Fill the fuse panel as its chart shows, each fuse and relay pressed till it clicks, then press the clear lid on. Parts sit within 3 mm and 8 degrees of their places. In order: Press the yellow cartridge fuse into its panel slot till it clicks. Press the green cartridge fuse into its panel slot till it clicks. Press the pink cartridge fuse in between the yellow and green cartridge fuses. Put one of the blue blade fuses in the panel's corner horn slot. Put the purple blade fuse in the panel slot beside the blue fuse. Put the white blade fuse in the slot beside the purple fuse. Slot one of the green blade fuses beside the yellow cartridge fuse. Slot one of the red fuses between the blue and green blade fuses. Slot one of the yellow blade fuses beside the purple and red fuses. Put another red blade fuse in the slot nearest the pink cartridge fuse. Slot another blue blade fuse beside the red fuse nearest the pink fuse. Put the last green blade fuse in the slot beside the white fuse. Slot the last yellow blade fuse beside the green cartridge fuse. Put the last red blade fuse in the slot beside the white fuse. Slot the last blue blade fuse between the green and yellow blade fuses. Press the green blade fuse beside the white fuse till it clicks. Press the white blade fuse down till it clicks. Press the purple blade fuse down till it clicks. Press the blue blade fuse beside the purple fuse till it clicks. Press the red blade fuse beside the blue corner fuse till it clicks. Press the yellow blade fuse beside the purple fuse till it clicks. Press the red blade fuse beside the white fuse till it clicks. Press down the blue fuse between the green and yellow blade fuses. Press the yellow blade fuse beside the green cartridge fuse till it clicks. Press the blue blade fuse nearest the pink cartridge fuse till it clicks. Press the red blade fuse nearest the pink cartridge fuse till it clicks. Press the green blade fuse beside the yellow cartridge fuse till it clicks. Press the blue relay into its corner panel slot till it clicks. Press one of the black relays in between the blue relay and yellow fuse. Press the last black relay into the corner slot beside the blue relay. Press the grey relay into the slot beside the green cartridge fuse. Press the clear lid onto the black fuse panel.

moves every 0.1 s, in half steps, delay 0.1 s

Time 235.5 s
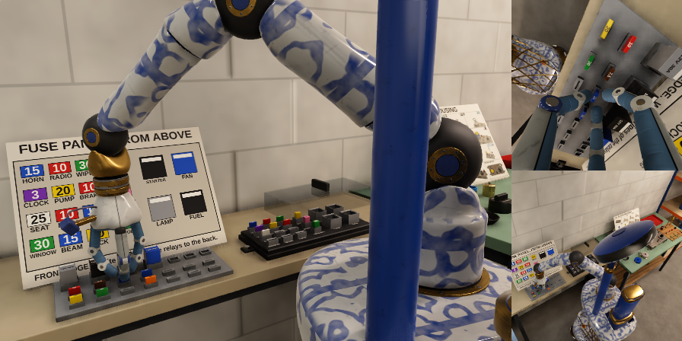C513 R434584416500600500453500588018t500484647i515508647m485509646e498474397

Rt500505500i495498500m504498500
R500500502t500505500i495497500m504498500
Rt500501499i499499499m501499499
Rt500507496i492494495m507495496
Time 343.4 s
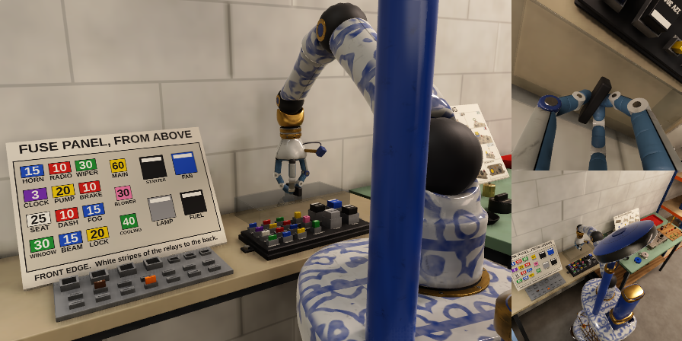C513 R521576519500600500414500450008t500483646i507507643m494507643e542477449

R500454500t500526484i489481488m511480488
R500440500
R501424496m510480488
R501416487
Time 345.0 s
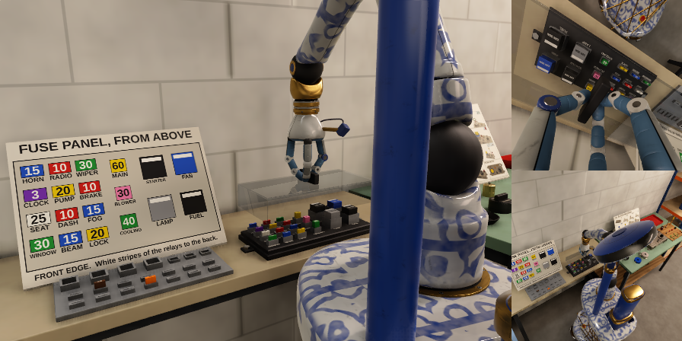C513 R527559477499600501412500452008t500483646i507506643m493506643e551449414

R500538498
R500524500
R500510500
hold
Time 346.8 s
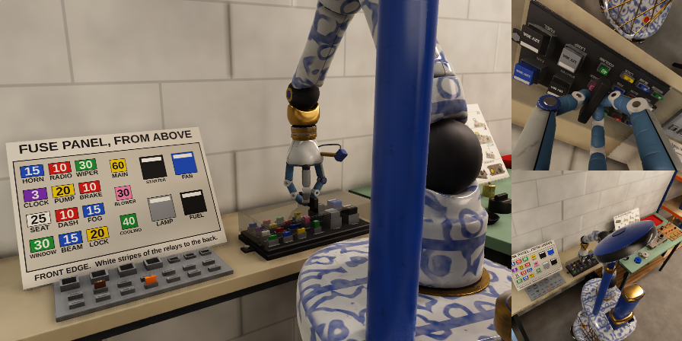C513 R526571476502600501412502452008t500483646i507506644m494506643e546452420

R500510500
R500508500
R500508500
R500510500
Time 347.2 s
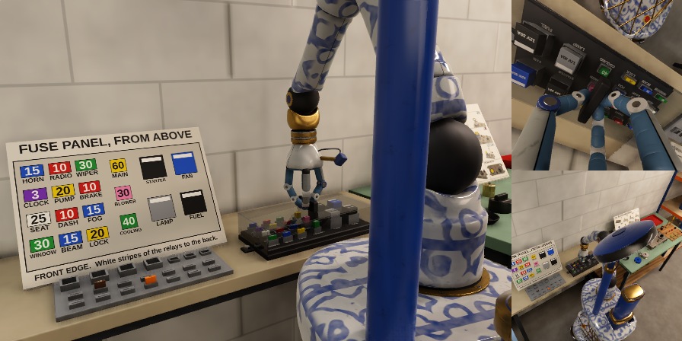C513 R526573476502600501412502452008t500483646i507506644m493506643e546453421

R500514500
R502518500
R502522500t500525487i479486483m520486483
R500524500
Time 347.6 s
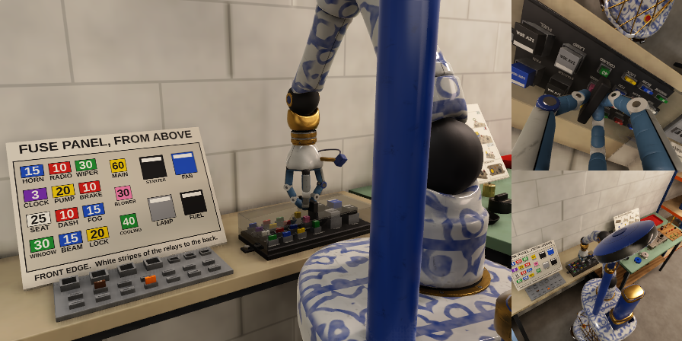C513 R526573476502600502412502452008t500483646i507506644m494506643e546453421

R500524498
hold
hold
R498514499t500512495i490492493m510491493
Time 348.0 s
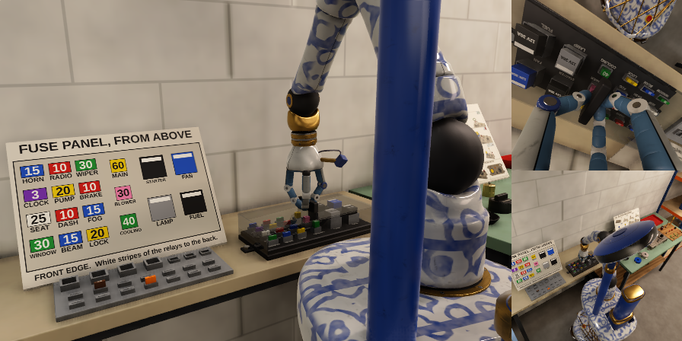C513 R526574476502600502412503453008t500484645i506508643m495508643e545453421

R498504499t500501500i499500500m501500500
R500498498t500499500i501501500m499501500
R500496498t500499499i501501500m499501500
R500496500499500502500t500499499i502501500m499501500
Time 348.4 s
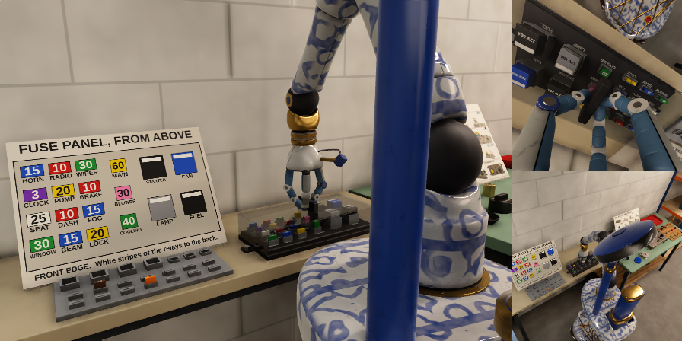C513 R526573476502600501412503452012t500481646i507509644m493509644e546453421

R500492500t500499499i502501500m498501500
R500480500t500491500i511505501m488505501
R500464498t500483500i517507502m482507502
R501442496t500488501i516506502m483506502
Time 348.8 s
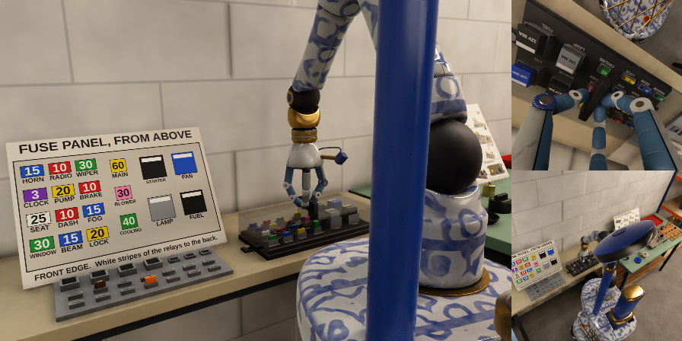C513 R526570476501600501412502452024t500475646i513511644m487511644e547452419

R504424491t500495501i511504502m489504502
R513414476t500501501m494501501
R523414460i503500501
R532428443i502500500
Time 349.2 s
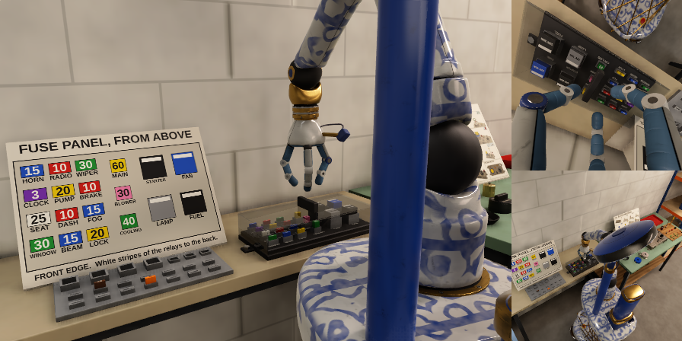C513 R527557474501600501412502452048t500467647i526516646m474516646e551448410

R534444435
R531460441
R527470450
R520480464
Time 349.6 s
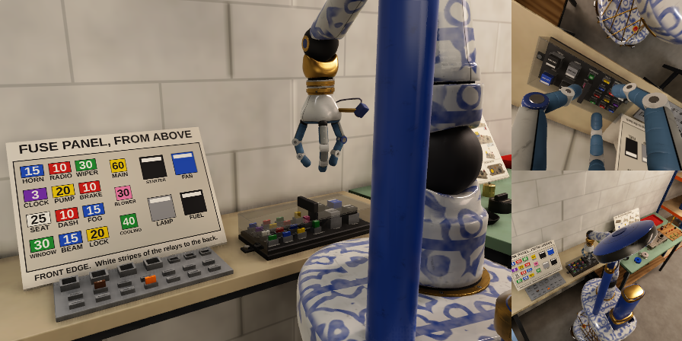C513 R534544462501600502412502452049t500467647i528516646m472516646e559443392

R511486477
R506494488
hold
hold
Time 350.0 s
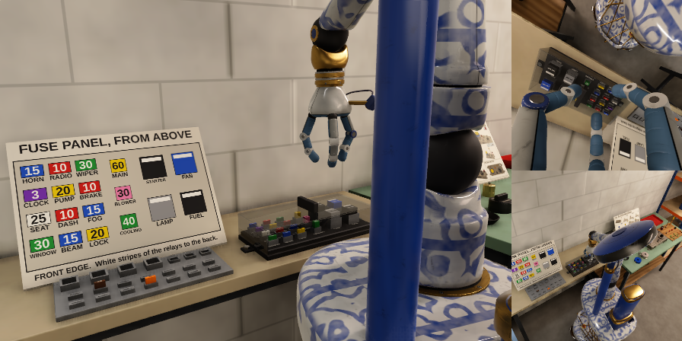C513 R537541456502600501412502452049t500467647i528516646m472516646e562443386

hold
hold
hold
hold
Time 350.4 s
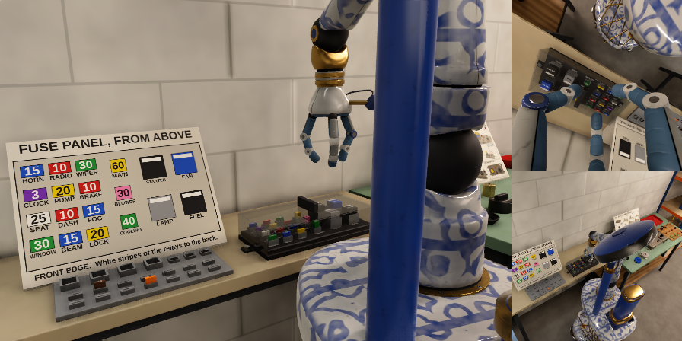C513 R537541456502600501412502452049t500467647i528516646m472516646e561443386

hold
hold
hold
hold
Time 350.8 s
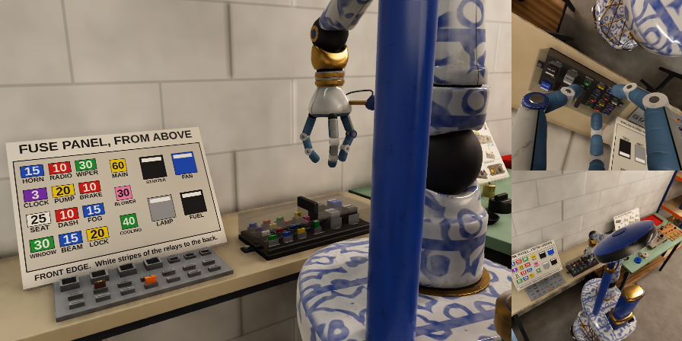C513 R537541456502600501412502452049t500467647i528516646m472516646e561443386

done
